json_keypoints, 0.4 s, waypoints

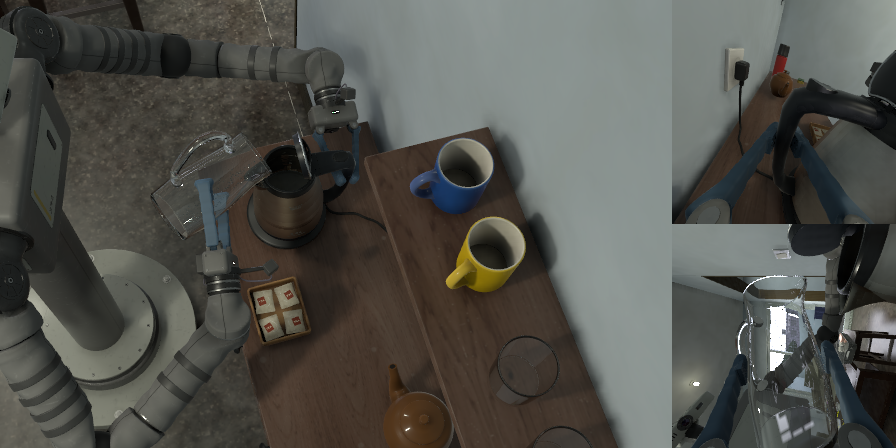R 401 -16 307, -13 97 19, 17 21 -96, 112. L 667 96 147, 22 -95 -21, -96 -25 13, 12. Camera 550 -735 1903, 5 38 -92, 100 -1 5
{"right": {"points": [416.7, -132.5, 284.2, 389.4, -29.8, 370.5, 412.3, -1.7, 243.8]}, "left": {"points": [640.6, 210.1, 172.0, 651.4, 91.7, 148.8, 682.1, 99.7, 144.5]}}

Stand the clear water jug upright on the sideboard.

{"right": {"points": [397.2, -207.5, 241.4, 383.9, -100.7, 322.2, 449.0, -85.1, 219.8]}, "left": {"points": [640.7, 210.5, 172.1, 656.7, 93.4, 149.1, 675.9, 98.3, 146.2]}}
